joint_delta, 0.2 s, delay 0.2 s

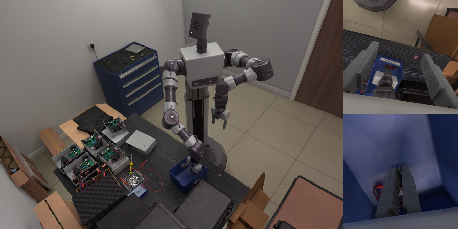R joints 65 18 -102 58 -67 -17 17, 526 -203 756, 0 -16 -99, -91 -41 7, 7. L joints 110 8 -111 121 -65 8 149, 388 22 1038, -1 0 -100, 80 60 -1, 75. Torso joints 820. Camera 1339 -362 2102, -73 7 -68, 18 98 -9

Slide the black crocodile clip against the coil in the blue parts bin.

R496499507515495494518493
